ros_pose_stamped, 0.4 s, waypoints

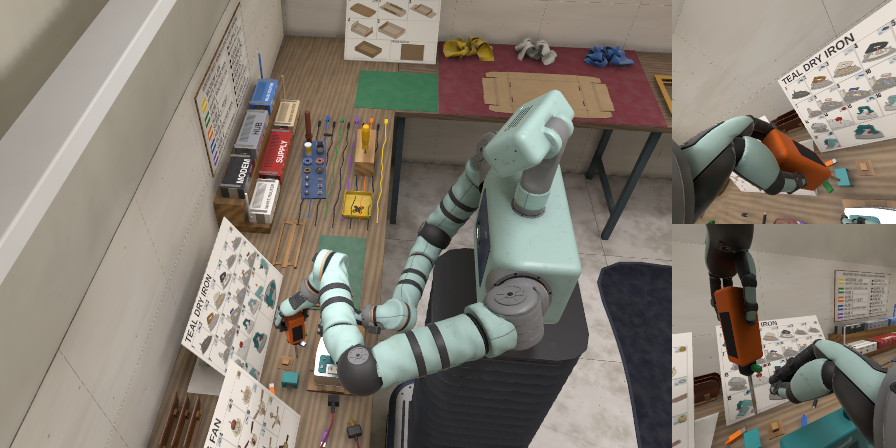R 429 93 206, 68 48 -55, 68 -69 25, 0, tips 12 34 104, 20 41 105, 5 42 105. L 491 126 291, 1 -3 -100, -86 -52 1, 36, tips 12 -14 105, 20 -63 105, 5 -63 105. Base. Camera 283 880 1487, 9 -67 -74, -99 -12 -1
right_pose: {position: {x: 0.4286, y: 0.0929, z: 0.2060}, orientation: {x: -0.791, y: -0.389, z: -0.466, w: 0.072}}
right_gripper: {position: 0.0000}
right_thumb: {thumb_x: 0.0123, thumb_y: 0.0345, thumb_z: 0.1043}
right_index: {index_x: 0.0202, index_y: 0.0408, index_z: 0.1051}
right_middle: {middle_x: 0.0051, middle_y: 0.0416, middle_z: 0.1052}
left_pose: {position: {x: 0.4912, y: 0.1261, z: 0.2906}, orientation: {x: 0.871, y: -0.491, z: 0.010, w: 0.009}}
left_gripper: {position: 0.0362}
left_thumb: {thumb_x: 0.0124, thumb_y: -0.0141, thumb_z: 0.1046}
left_index: {index_x: 0.0199, index_y: -0.0630, index_z: 0.1049}
left_middle: {middle_x: 0.0053, middle_y: -0.0629, middle_z: 0.1054}
base: {forward: 0.0000, left: 0.0000, turn_left: 0.000}

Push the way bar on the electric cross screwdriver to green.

right_pose: {position: {x: 0.4303, y: 0.0933, z: 0.2068}, orientation: {x: -0.791, y: -0.389, z: -0.466, w: 0.072}}
right_gripper: {position: 0.0004}
right_thumb: {thumb_x: 0.0122, thumb_y: 0.0380, thumb_z: 0.1026}
right_index: {index_x: 0.0196, index_y: 0.0398, index_z: 0.1045}
right_middle: {middle_x: 0.0050, middle_y: 0.0404, middle_z: 0.1047}
left_pose: {position: {x: 0.4911, y: 0.1260, z: 0.2916}, orientation: {x: 0.871, y: -0.491, z: 0.010, w: 0.009}}
left_gripper: {position: 0.0215}
left_thumb: {thumb_x: 0.0134, thumb_y: -0.0402, thumb_z: 0.0977}
left_index: {index_x: 0.0189, index_y: -0.0512, index_z: 0.1023}
left_middle: {middle_x: 0.0048, middle_y: -0.0483, middle_z: 0.1007}
base: {forward: 0.0000, left: 0.0002, turn_left: 0.000}
